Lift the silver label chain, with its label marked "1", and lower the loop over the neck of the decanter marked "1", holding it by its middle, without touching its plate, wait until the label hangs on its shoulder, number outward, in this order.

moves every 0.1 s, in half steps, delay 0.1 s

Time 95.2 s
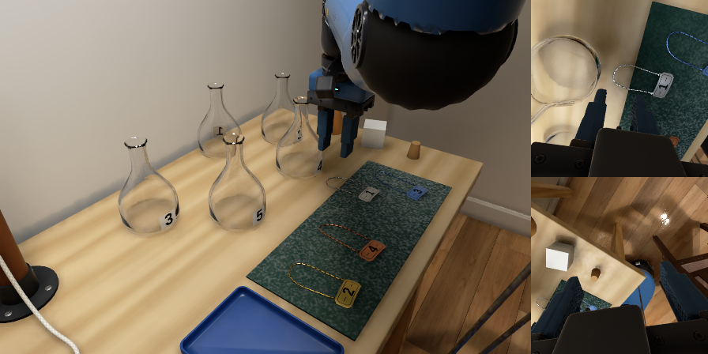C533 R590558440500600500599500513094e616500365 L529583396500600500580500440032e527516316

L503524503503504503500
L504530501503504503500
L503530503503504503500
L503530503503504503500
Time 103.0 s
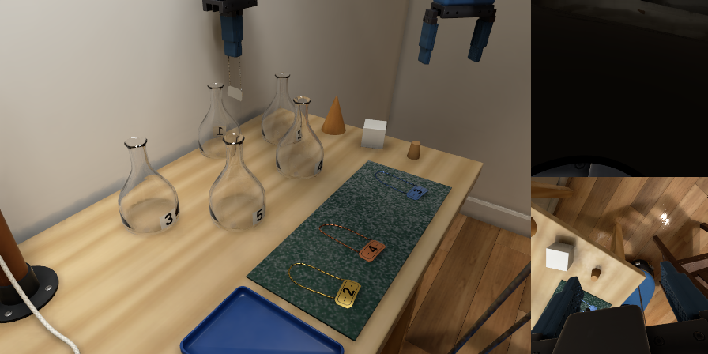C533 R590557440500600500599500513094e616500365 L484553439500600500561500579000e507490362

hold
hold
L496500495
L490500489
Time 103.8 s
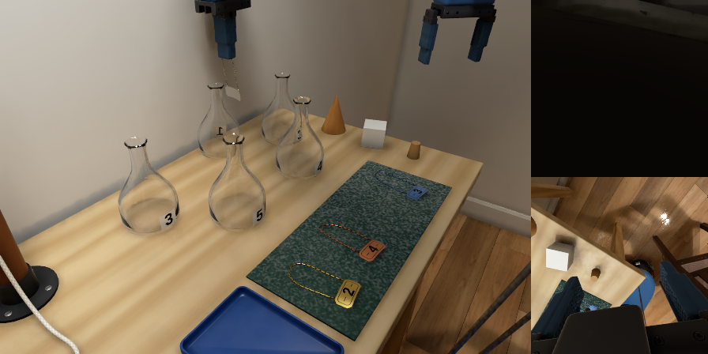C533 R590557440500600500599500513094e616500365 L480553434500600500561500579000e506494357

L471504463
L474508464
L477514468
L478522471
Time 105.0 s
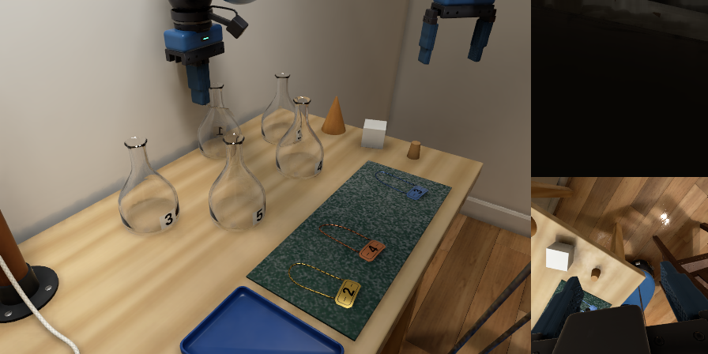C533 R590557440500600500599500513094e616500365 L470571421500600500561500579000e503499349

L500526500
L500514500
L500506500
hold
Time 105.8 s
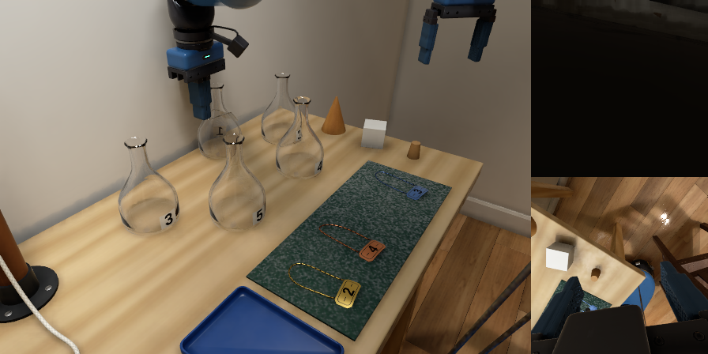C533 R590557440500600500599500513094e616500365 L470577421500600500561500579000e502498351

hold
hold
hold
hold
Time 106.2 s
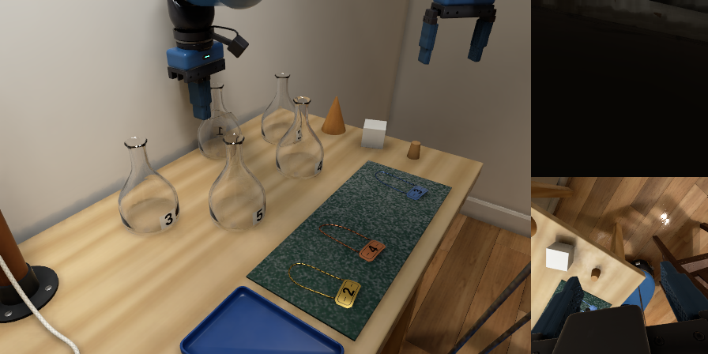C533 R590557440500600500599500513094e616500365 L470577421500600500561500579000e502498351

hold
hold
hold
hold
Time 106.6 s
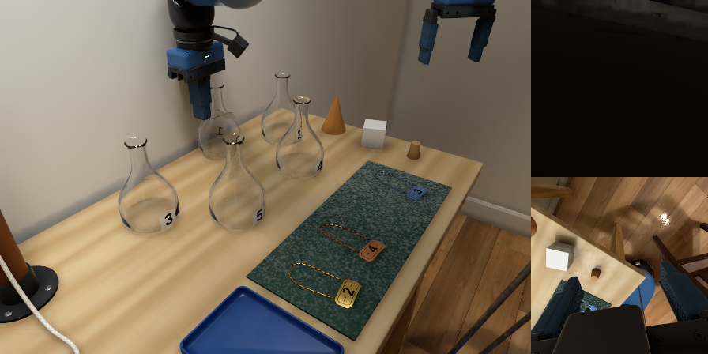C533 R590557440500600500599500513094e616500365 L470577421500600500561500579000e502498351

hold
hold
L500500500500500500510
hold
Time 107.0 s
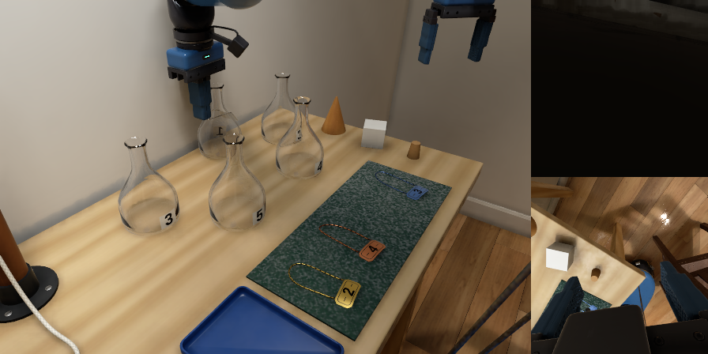C533 R590557440500600500599500513094e616500365 L470577421500600500561500579000e502498351

hold
hold
hold
L501498497
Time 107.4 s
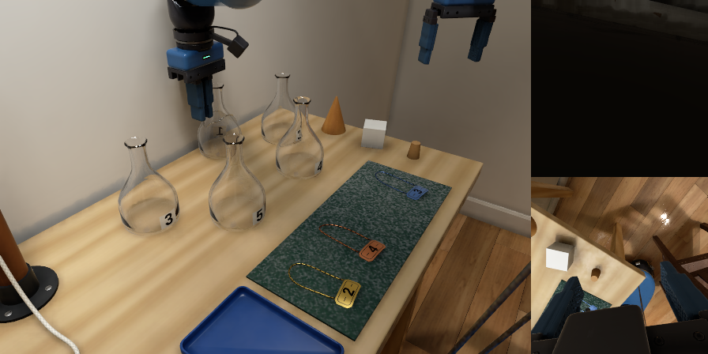C533 R590557440500600500599500513094e616500365 L470577421500600500561500579010e502498351

L501494497
L499488498
L499474498
L499452496
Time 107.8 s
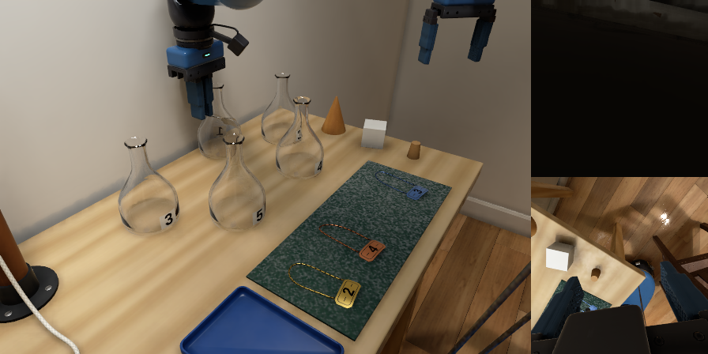C533 R590557440500600500599500513094e616500365 L470576420500600500561500579010e503498350

L506430492500500500540
L517418488500500500540
L533414485500500500540
L546420481497500499540
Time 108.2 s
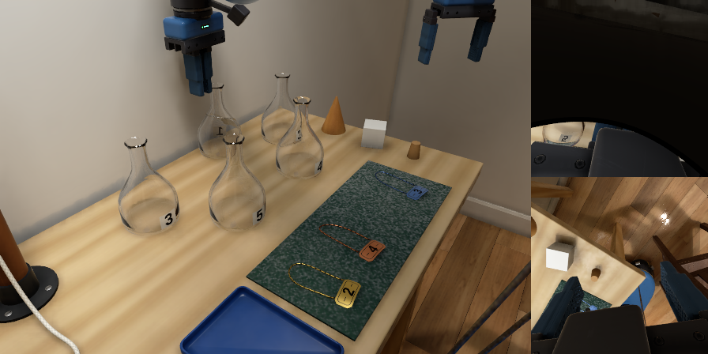C533 R590557440500600500599500513094e616500365 L472560419500600501561500579010e506503345

L549436482497500499540
L537456486500500500529
L524476490
L510490497
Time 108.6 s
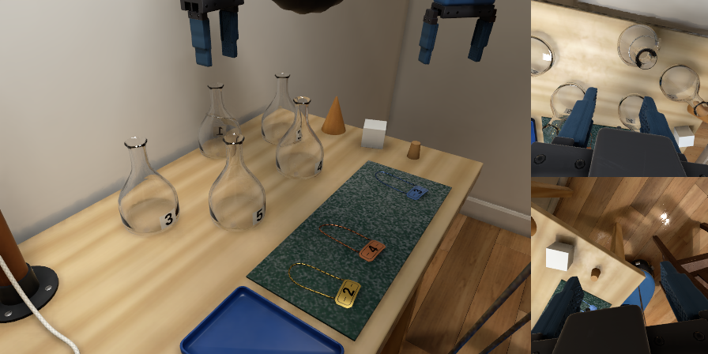C533 R590557440500600500599500513094e616500365 L480548415499600501561500579060e509505342

hold
hold
hold
hold
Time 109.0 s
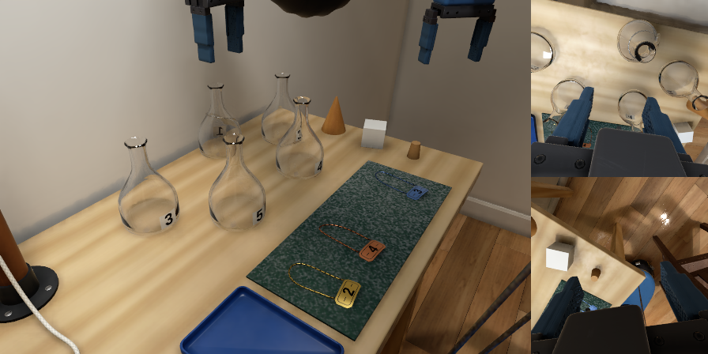C533 R590557440500600500599500513094e616500365 L481547415500600500561500579060e510505342

hold
hold
hold
hold
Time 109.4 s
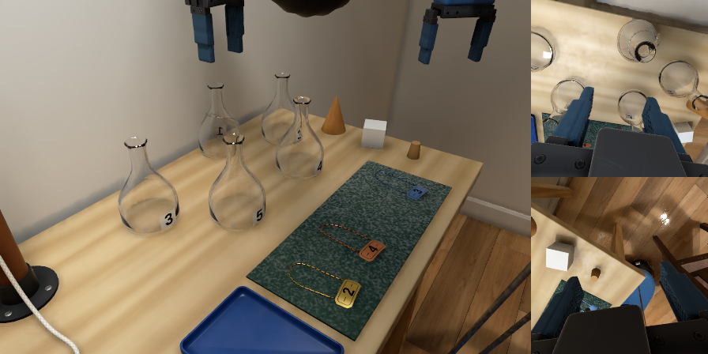C533 R590557440500600500599500513094e616500365 L481547415500600500561500579060e510505342

hold
hold
hold
hold
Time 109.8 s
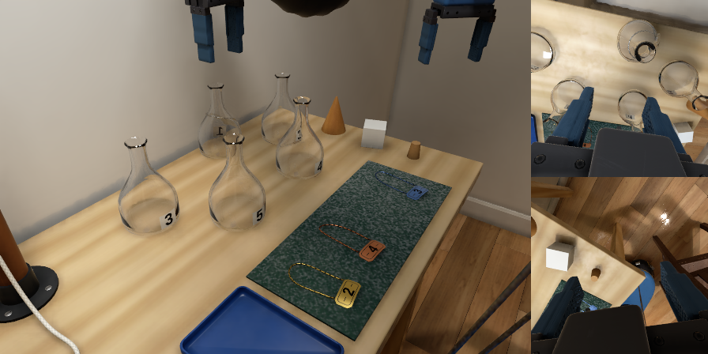C533 R590557440500600500599500513094e616500365 L481547415500600500561500579060e510505342

hold
hold
hold
hold
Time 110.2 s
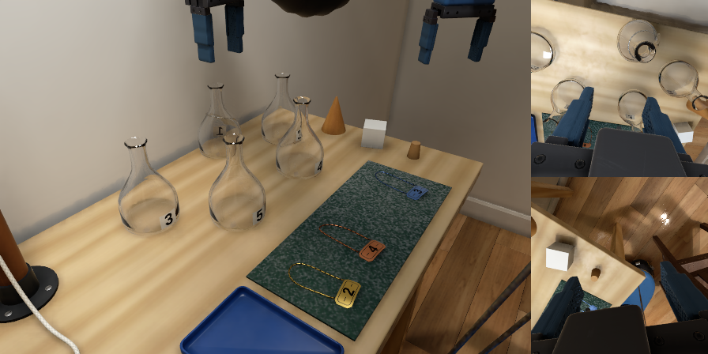C533 R590557440500600500599500513094e616500365 L481547415500600500561500579060e510505342

hold
hold
hold
hold
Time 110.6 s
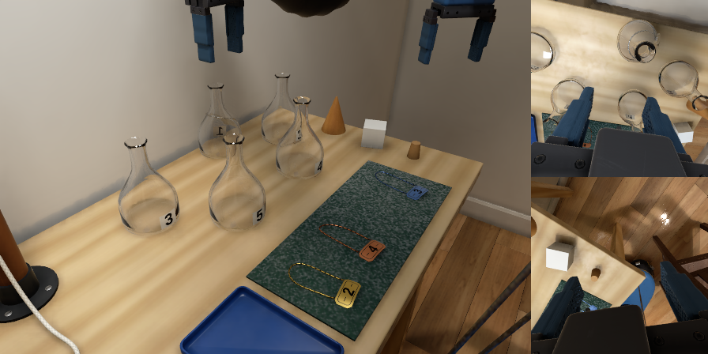C533 R590557440500600500599500513094e616500365 L481547415500600500561500579060e510505342

done
